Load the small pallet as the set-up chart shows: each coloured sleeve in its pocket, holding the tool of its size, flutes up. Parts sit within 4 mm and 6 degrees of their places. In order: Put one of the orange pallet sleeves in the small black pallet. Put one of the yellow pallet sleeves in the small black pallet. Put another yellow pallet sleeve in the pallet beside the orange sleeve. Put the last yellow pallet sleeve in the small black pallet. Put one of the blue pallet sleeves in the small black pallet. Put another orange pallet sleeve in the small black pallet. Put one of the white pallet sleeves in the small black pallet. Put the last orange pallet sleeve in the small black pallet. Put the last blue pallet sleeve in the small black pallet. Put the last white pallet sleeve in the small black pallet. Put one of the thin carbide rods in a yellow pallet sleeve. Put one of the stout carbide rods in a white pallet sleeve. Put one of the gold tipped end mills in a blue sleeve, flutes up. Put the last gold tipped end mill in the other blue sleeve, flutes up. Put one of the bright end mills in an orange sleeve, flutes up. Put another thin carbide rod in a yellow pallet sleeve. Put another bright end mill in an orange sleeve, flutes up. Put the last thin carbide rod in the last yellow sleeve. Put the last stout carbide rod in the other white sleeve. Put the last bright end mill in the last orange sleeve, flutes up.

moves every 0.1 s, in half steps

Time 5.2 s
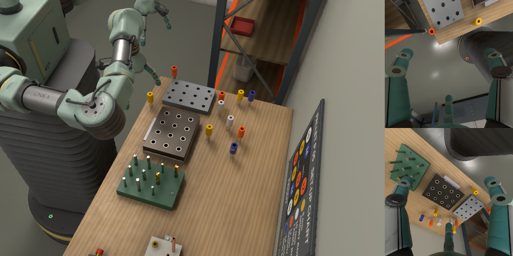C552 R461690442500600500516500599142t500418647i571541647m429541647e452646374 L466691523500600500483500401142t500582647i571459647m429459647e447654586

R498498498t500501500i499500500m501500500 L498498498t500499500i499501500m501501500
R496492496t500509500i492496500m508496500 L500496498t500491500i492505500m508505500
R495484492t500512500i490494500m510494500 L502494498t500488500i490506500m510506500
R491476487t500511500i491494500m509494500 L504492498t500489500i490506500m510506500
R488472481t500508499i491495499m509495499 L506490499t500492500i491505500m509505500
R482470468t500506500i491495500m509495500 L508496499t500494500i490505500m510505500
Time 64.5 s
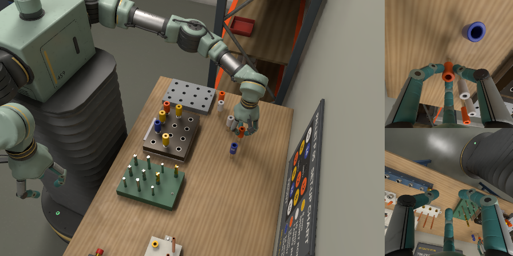C552 R414690352500600500541500591045t500469646i526515646m474515646e357651318 L558741442500600500415500447021t500518647i516490647m483490647e506671490

L493480505t500490495i486508492m514508492
L484456504t500489495
L460438500500502500500t500490495i488508493
L426432498e512472560
L396438497500504500500e510478571
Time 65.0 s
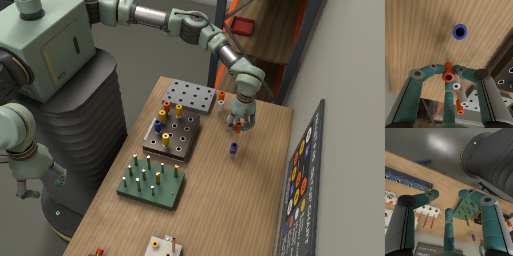C552 R414690352500600500541500591045t500469646i526515646m474515646e357651318 L552732442500600500415500448019t500517646i515491646m484491646e508667496

L371448498e507486570
L358458498e504490561
L351464497501502502500e501496547
L349468495501504502500e499500532
L346470494e499504515
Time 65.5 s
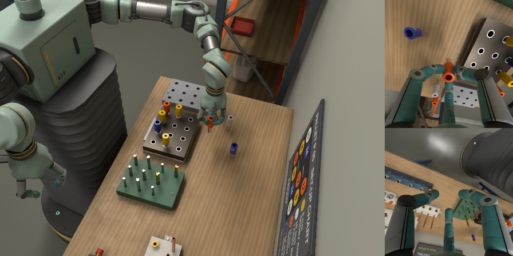C552 R414690352500600500541500591045t500469646i526515646m474515646e357651318 L524725440501600500414501450019t500517646i515491646m484491646e509665509

L346472494
L346478494501502502500
L355488495501504502500
L372508495
L401528497499504503500
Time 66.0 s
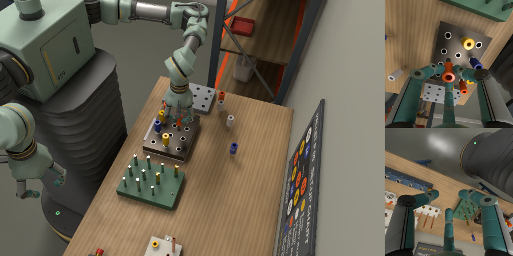C552 R414690352500600500541500591045t500469646i526515646m474515646e357651318 L496723439501600500413501451019t500517646i515491646m484491646e509666508

L438538500
L468534501
L488520502500502500500
L497508503500502500500
hold
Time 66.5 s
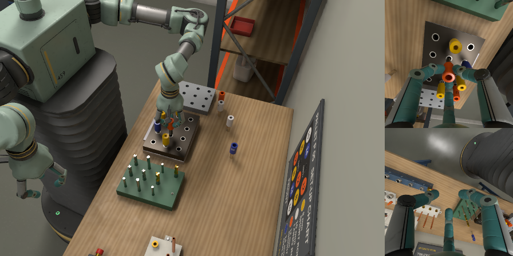C552 R414690353500600500541500591045t500469646i526515646m474515646e357651318 L491728439500600500412500453019t500517646i515491646m484491646e508671507

hold
L499498503
L496502501
L496506501
L496510501
L497512503
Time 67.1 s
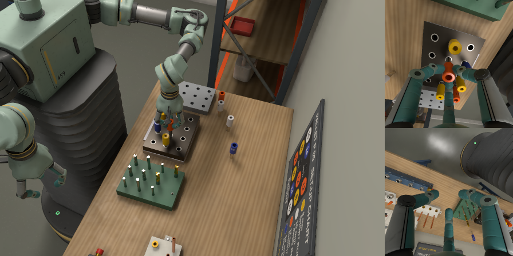C552 R414690352500600500541500591045t500469646i526515646m474515646e357651318 L490730438500600500412500453019t500517646i515491646m484491646e508672507

L497512503
L499512503
L499512503
L501512502
L499510503
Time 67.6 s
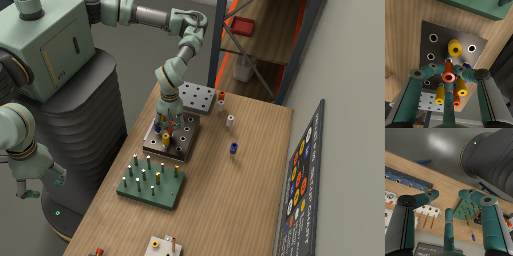C552 R414690352500600500541500591045t500469646i526515646m474515646e357651318 L490733439500600500412500453019t500517646i515491646m484491646e508673507

L501510502i489509493m513506493
L499510503
L499512503
L499512503
L499512503
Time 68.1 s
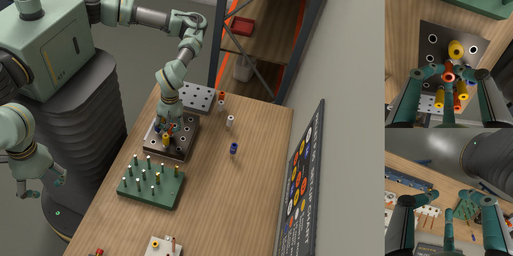C552 R414690352500600500541500591045t500469646i526515646m474515646e357651318 L490735438500600500412500453019t500517646i516492646m484491646e507675507

L499508503
hold
hold
L499498503t500494497i493504497m507504497e498510501
L499492503t500499500i499501500m501501500
L499468503500498500500t500501500i501499500m499499500
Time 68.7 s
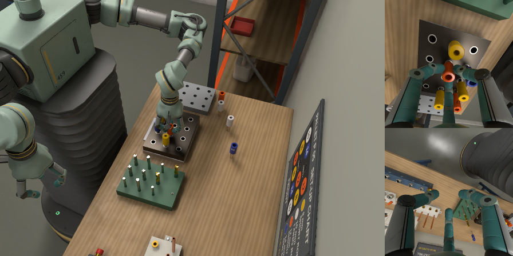C552 R414690352500600500541500591045t500469646i526515646m474515646e357651318 L490736438500600500412500453021t500518646i517491646m484490646e507676507

L505444507500496500500t500503500i502499500m498499500
L522428519500488500500t500503499i503499499m497498499
L547428540500478500500t500507500i505497500m495497500
L577446561500472500500t500510500i508495500m492496500
L598466578500468500500
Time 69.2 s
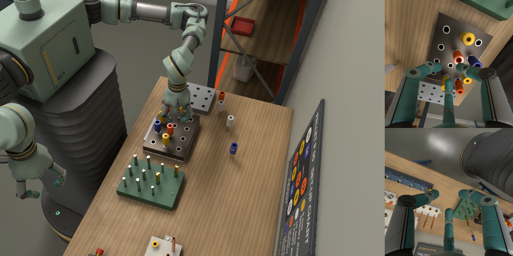C552 R414690352500600500541500591045t500469646i526515646m474515646e357651318 L498724444500600500418500443037t500527646i523488646m477487646e508669512

L612486588500468500500i505496500
L618496592500468500500t500502500
L621500593500468500500m499499501e485496578
L619504594500468500500
L619508594499468498500
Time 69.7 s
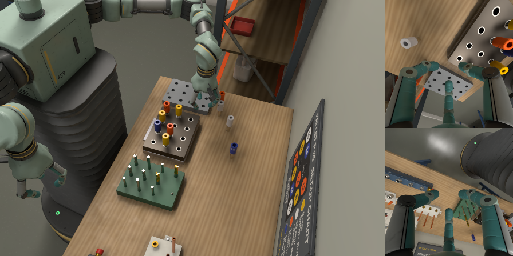C552 R414689353500600500541500591045t500469646i526515646m474515646e357651318 L522724461499600500432499427044t500530646i527485646m474485647e506666529

L616516591499468498500
L603532581499468498500
L583544567502468499500
L554548546502468499500
L529542525501470497500
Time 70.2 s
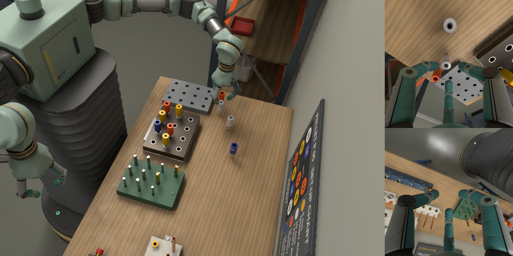C552 R414690353500600500541500591045t500469646i526515646m474515646e357651318 L539731475499600500450500414044t500530646i527485646m474485647e504668536

L511528511499478498500
hold
hold
hold
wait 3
L497496499
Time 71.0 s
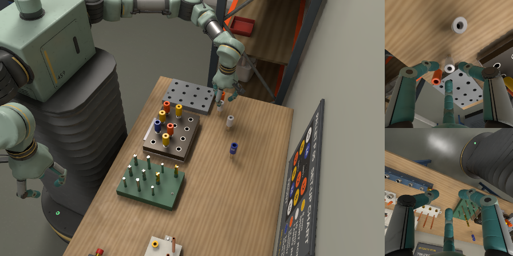C552 R414690353500600500541500591045t500469646i526515646m474515646e357651318 L540734476500600500456500410044t500530646i527485646m474485647e503671536

hold
hold
L497514499t500496501i496502501m505503500
L497530497
L496538500t500495500i496502500m505503500
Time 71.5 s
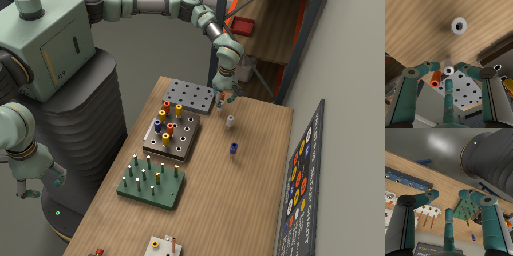C552 R414689353500600500541500591045t500469646i526515646m474515646e357650318 L540735475500600500456500410039t500527647i525486647m477486647e503672535

L496534500t500494500i495503500m505503500
L498524501t500494500i495503500m505503500
L498514501t500495500i495503500m505503500
Lt500494500i495503500m505503500
Lt500494500i495503500m505503500
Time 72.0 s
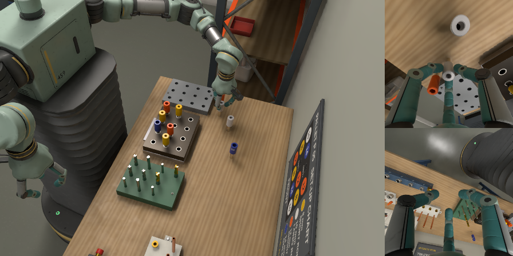C552 R414690353500600500541500591045t500469646i526515646m474515646e357651318 L540741475500600500456500410024t500520647i518489647m483490647e503674535

Lt500494500i495503500m505503500
Lt500498499i496502498m504503498
L499496503t500494496i491505494m509506494
L499490503t500490494i486508492m514509491
L493470498500502500500t500489494i486508492m515508491
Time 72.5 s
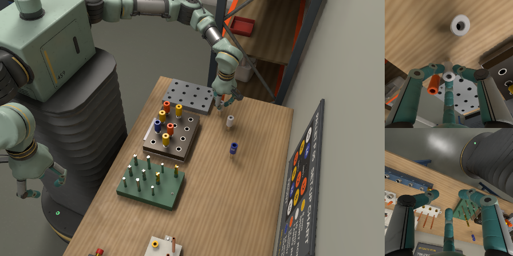C552 R414690353500600500541500591045t500469646i526515646m474515646e357651318 L540740475500600500456500410019t500517646i516491646m485492647e503674535

L483450494500504500500
L459434481500506500500
L434428467500508500500m514508492
L410434455500508500500i487507493e507482489
L397444447500508500500
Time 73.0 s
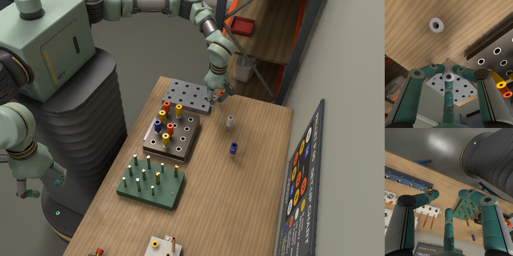C552 R414689353500600500541500591045t500469646i526515646m474515646e357650318 L532730471500600500453500412018t500516646i516491646m485491647e504669535

L391458445500508500500
L394468446500508500500
L408488454500510500500
L426506464501510502500
L454520479501510502500
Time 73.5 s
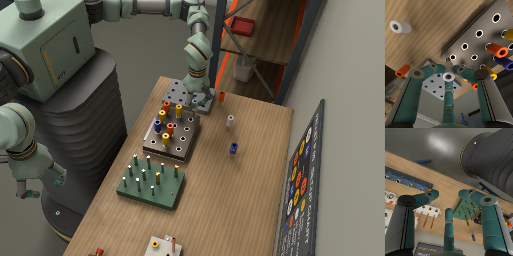C552 R414690352500600500541500591045t500469646i526515646m474515646e357651318 L512725460500600500447500415018t500516646i516491646m485491647e505669530

L475524490501508502500
hold
L496508501i486506494
L499502503498502501500
hold
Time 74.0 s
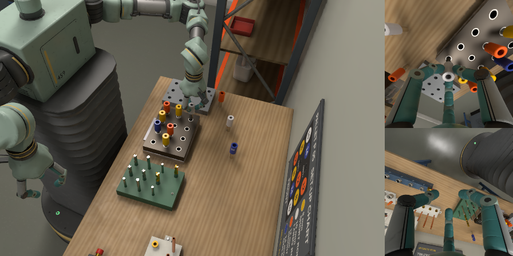C552 R414690353500600500541500591045t500469646i526515646m474515646e357651318 L510728459500600500444500417018t500516646i516491646m485491647e505671529

hold
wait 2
L498500501
L498504501
L498510501
L499512503
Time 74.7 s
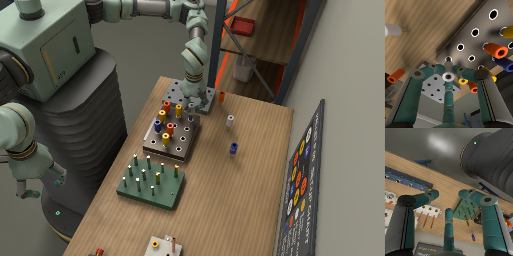C552 R414690353500600500541500591045t500469646i526515646m474515646e357651318 L510729459500600500444500417018t500516646i516491646m485491647e505672529

L499512503
L497512503
L497512503
L497512503
L499510503
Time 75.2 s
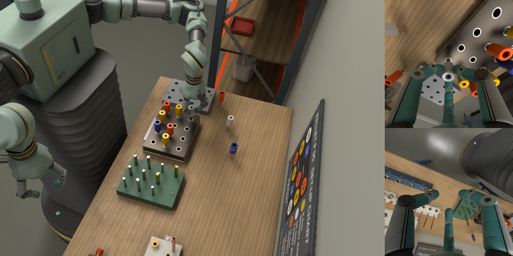C552 R414690353500600500541500591045t500469646i526515646m474515646e357651318 L510732459500600500444500417018t500516646i516491646m485491647e505674529

L499510503
L498510501
L498512501
L498512501
L499510503
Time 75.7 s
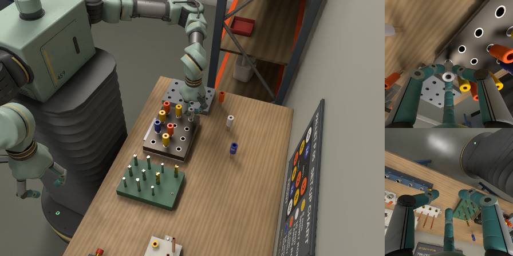C552 R414690353500600500541500591045t500469646i526515646m474515646e357651318 L510734459500600500444500417018t500516646i516491646m485491647e504675529

hold
hold
hold
L499496503t500493497i489505495m512506494
L499490503t500498499i496502498m504502498
L499468503t500501500i501500500m499500500
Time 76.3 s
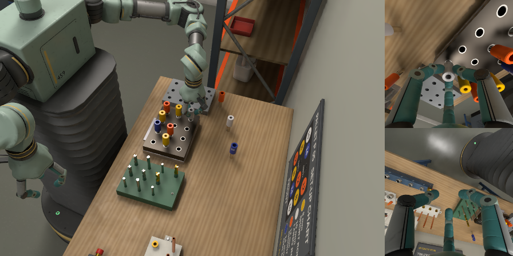C552 R414690353500600500541500591045t500469646i526515646m474515646e357651318 L510735459500600500444500417019t500517646i516491647m485491647e504675529

L502446506t500502500i502499500m498499500
L519432521t500503500i503498500m498498500
L538434539t500504500i503498500m497498500
L562450562t500511500i509495500m491495500
L581468578
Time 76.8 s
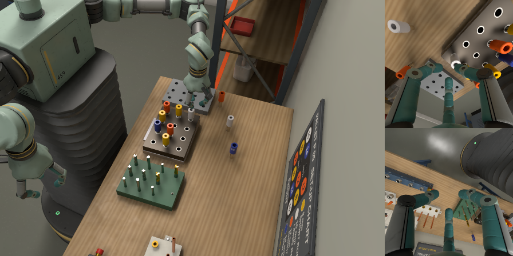C552 R414690352500600500541500591045t500469646i526515646m474515646e357651318 L513726462500600500444500417027t500521646i519489647m481489647e505668533

L594486590e483484556
L598498593
L598512593
L594522589
L578534577
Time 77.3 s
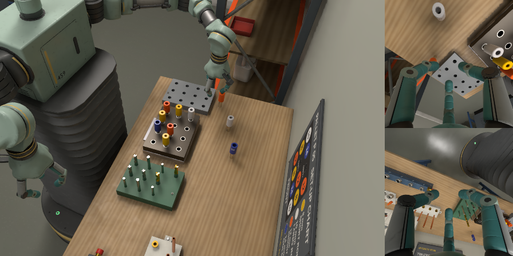C552 R414689353500600500541500591045t500469646i526515646m474515646e357651318 L533725480499600499444499417044t500530646i526485647m474485647e501666543

L561546560
L538546539501500497500
L519538521
L505522509
hold
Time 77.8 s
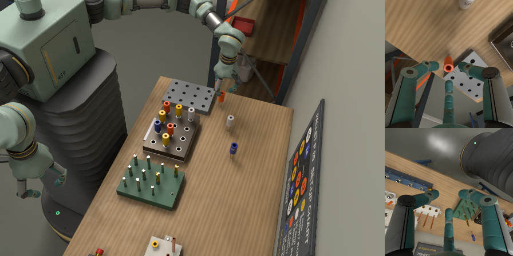C552 R415689353500600500541500591045t500469646i526515646m474515646e357651318 L542733488500600500444500417044t500530646i526485647m474485647e500669545

L499502503
hold
hold
hold
L498514501t500496501i495503500m505503500
L496532501
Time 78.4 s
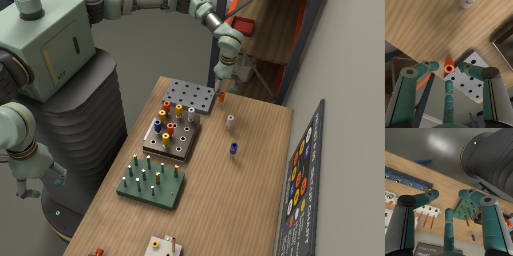C552 R414689353500600500541500591045t500469646i526515646m474515646e357651318 L542734488500600500444500417044t500530646i526485647m474485647e500669545

L496540501t500495500m505503500
L498536501t500494500i495503500m505503500
L498526501t500494500i495503500m505503500
L498516501t500495500m505503500
Lt500494500i495503500m505503500
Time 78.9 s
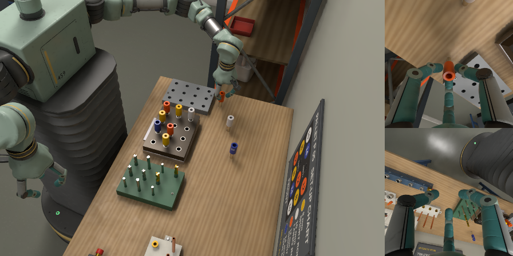C552 R414689353500600500541500591045t500469646i526515646m474515646e357651318 L542741488500600500444500417025t500521647i518489647m482490647e500673545

Lt500494500i495503500m505503500
Lt500494500i495503500m506503500
Lt500497498i496502498m505503497
L498496501t500493496i491505495m510506494
L497488499t500489493i486508491m515509490
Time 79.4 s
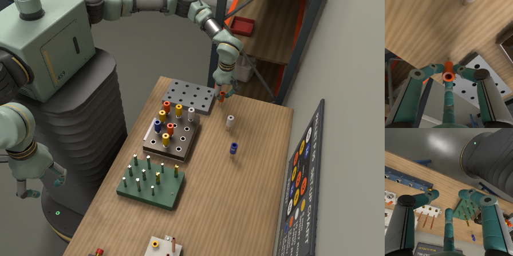C552 R414690353500600500541500591045t500469646i526515646m474515646e357651318 L542741488500600500444500417020t500518647i516491647m485491647e500673545

L493468494500504500500
L485446482500508500500t500489495i486508492m514508492
L468434454500512500500
L448434424500514500500
L431444398500516500500i487508493
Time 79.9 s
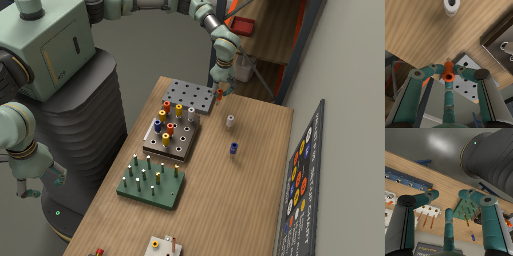C552 R414689353500600500541500591045t500469646i526515646m474515646e357651318 L537731481500600500439500421019t500517646i516491646m485492647e501669543

L422456384500518500500
L418466379500518500500e528498417
L417470377500518500500e526502411
L417472377500518500500
L417472377498518501500
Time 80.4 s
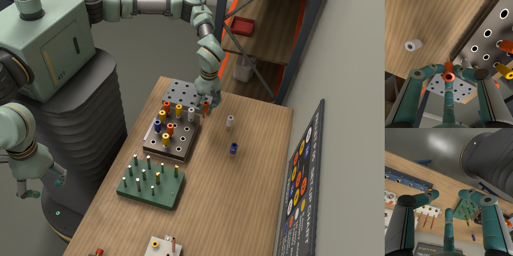C552 R414690353500600500541500591045t500469646i526515646m474515646e357651318 L521725457501600500430501429019t500517646i516491646m485492647e506667528

L416472376499518503500
L417474377498518501500
L417478377500518500500
L419488381500518500500e499504374
L426508395500516500500
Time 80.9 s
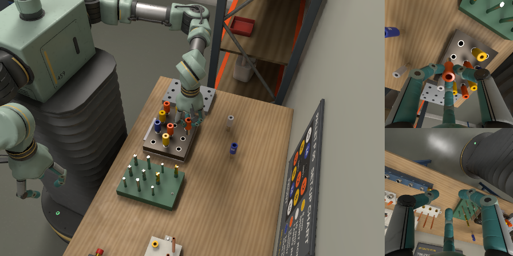C552 R414690352500600500541500591045t500469646i526515646m474515646e357651318 L507722434500600500422500437019t500517646i516491646m485492647e509666505

L440526416498516501500
L460536447498516501500
L479536474498518501500
L493524492
hold
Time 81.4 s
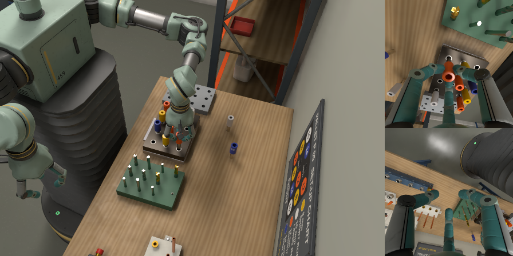C552 R414690352500600500541500591045t500469646i526515646m474515646e357650318 L499728423500600500416500446019t500517646i516491646m485492647e507670493

hold
hold
hold
L499500503
L498504505
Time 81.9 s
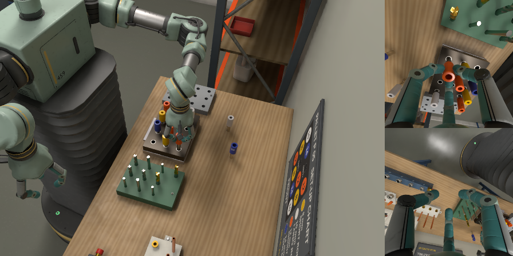C552 R414690352500600500541500591045t500469646i526515646m474515646e357651318 L499728423500600500415500447019t500517646i516491646m485492647e507670493

L498510505
L498512505
L499512503
L499512503
L499512503
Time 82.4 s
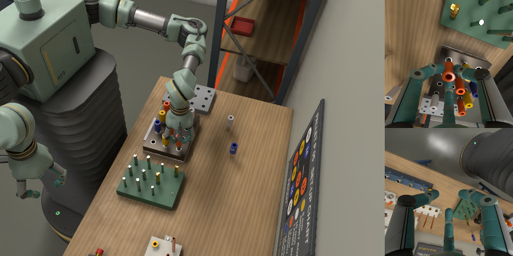C552 R414690352500600500541500591045t500469646i526515646m474515646e357651318 L499731423500600500415500447019t500517646i516491646m485492647e507672493

L499512503
L499512503
L497512503
L497510503
L499510503
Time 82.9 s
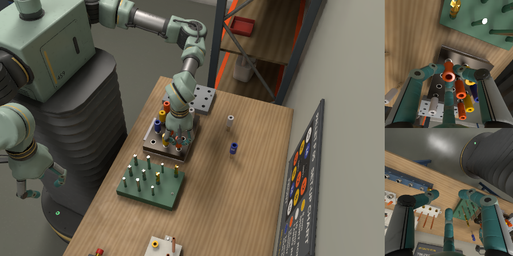C552 R414690352500600500541500591045t500469646i526515646m474515646e357651318 L499734423500600500415500447019t500517646i516491646m485492647e506674493

L499510503
L499512503
L499510503
hold
hold
L499498503t500491496i488506494m511507494
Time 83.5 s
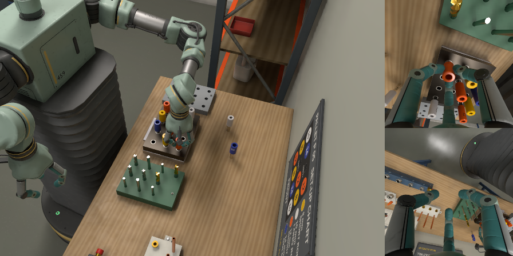C552 R414690352500600500541500591045t500469646i526515646m474515646e357650318 L499736423500600500415500447019t500517646i516491646m485492646e506675493

L499492503t500496498i495503498m505503498
L500470504500498500500t500501500i501500500m499500500
L506446504500492500500t500502500i502499500m499499500
L531428503500480500500t500503500i503499500m498498500e506464500
L561430503500470500500t500504500i503498500m497498500e506460500
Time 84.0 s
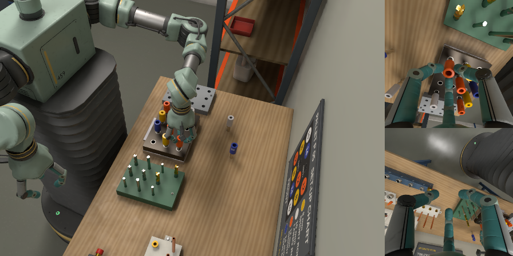C552 R414690352500600500541500591045t500469646i526515646m474515646e357651318 L500730423500600500417500444023t500520647i518490647m483490647e507671494

L598448504500460500500t500510500i508495500m491495500e504468494
L625468502500456500500t500509500m491495500e502474493
L642486502500454500500i506496500e499484479
L648498502499456498500
L649508503499456498500t500501500
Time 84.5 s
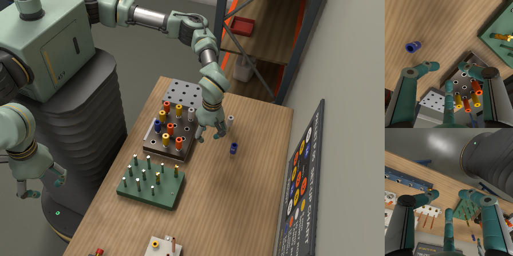C552 R414690352500600500541500591045t500469646i526515646m474515646e357651318 L523724423499600500436499423043t500530647i526485647m474485647e507666492

L644516503499456498500
L627532503499454498500
L604544503499454498500
L566548505501454497500
L536544505501458497500
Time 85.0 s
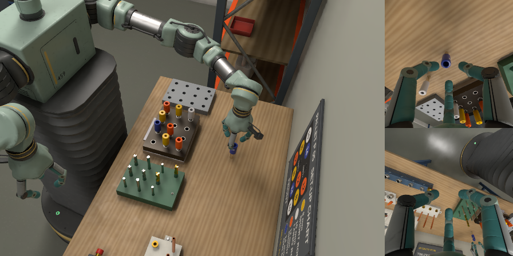C552 R414690352500600500541500591045t500469646i526515646m474515646e357651318 L548731423499600500466500406044t500530647i526485647m474485647e504667479

L513528506501470497500
L502514506499482498500
hold
hold
hold
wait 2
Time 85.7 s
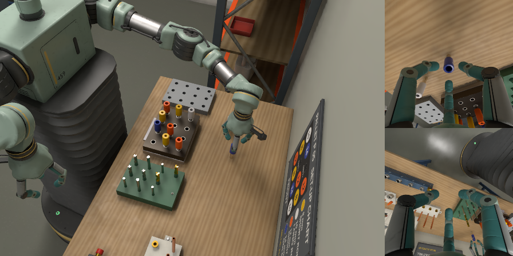C552 R414690352500600500541500591045t500469646i526515646m474515646e357651318 L549734423500600500476500403044t500530647i526485647m474485647e503670477

hold
hold
L496498506
hold
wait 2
L497512503t500495500i496502500m504502500
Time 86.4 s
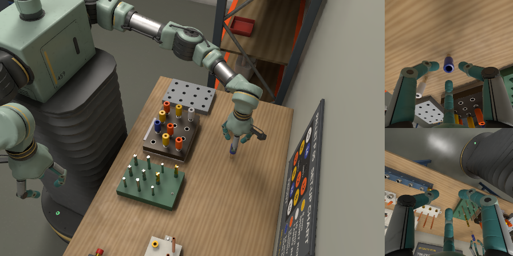C552 R414690352500600500541500591045t500469646i526515646m474515646e357651318 L549734423500600500476500403044t500530647i526485647m474485647e503670477

L499528503i496503500m505503500
L498536501t500495500i496503500
L498532501t500495500i496503500m505503500
L496522501t500495500i495503500m505503500
Lt500495500m505503500
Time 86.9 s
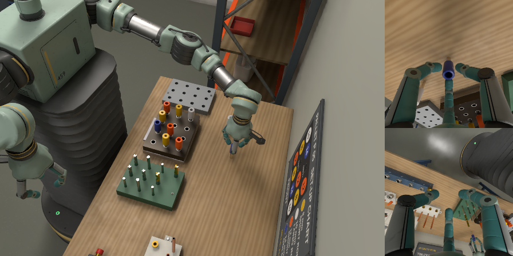C552 R414690352500600500541500591045t500469646i526515646m474515646e357651318 L549739423500600500476500403032t500524647i521488647m479488647e502673475

L498506505t500495500i495502500m505503500
L498500505t500495500i495502500m505503500
Lt500495500i495503500m505503500
Lt500498499i497502499m503502498
L497494503t500494497i493505496m509505495
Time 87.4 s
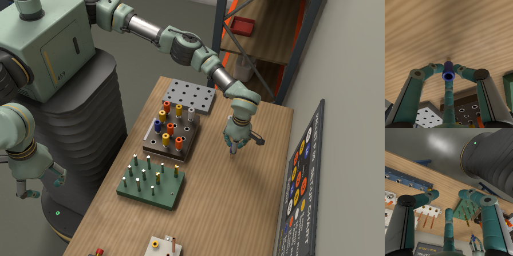C552 R414690352500600500541500591045t500469646i526515646m474515646e357651318 L549741423500600500476500403021t500518647i517490648m484491648e502673475

L495488504t500490495i487507493m513508492
L490468508500498500500t500489495i486508492m515508492
L482448513m514508492
L461436526500496500500e522482564
L439434536500494500500
